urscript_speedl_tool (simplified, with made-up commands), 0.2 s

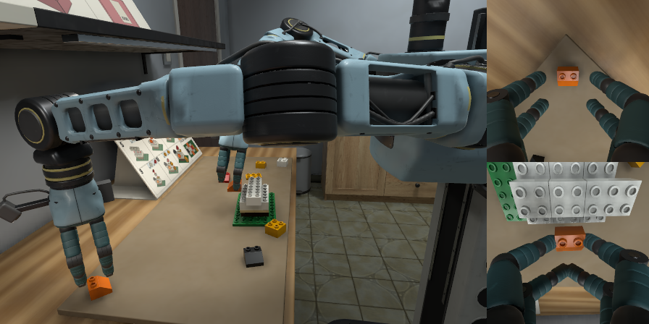R -42 260 643, -18 98 -4, -7 -5 -100, 24, tips 18 -18 129, 19 22 131, -19 4 125, -19 -5 125. L -248 286 392, 0 100 1, -53 -1 85, 47, tips 19 32 131, 19 -32 131, -19 -32 131, -19 31 131. Base. Camera 1157, -1 32 95, 100 4 0

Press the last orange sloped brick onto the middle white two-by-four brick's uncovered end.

right: speedl(in_tool([0.028, 0.001, -0.002, 0.00, 0.01, -0.04]), a=5)
right: rq_move(235)
right: set_thumb([0.000, 0.000, 0.000])
right: set_index([0.000, 0.000, 0.000])
right: set_middle([0.000, 0.000, 0.000])
right: set_ring([0.000, 0.000, 0.000])
left: speedl(in_tool([-0.042, 0.002, 0.033, 0.03, 0.01, 0.00]), a=5)
left: rq_move(148)
left: set_thumb([0.000, 0.000, 0.000])
left: set_index([0.000, 0.000, 0.000])
left: set_middle([0.000, 0.000, 0.000])
left: set_ring([0.000, 0.000, 0.000])
set_base([0.000, 0.000, 0.00])
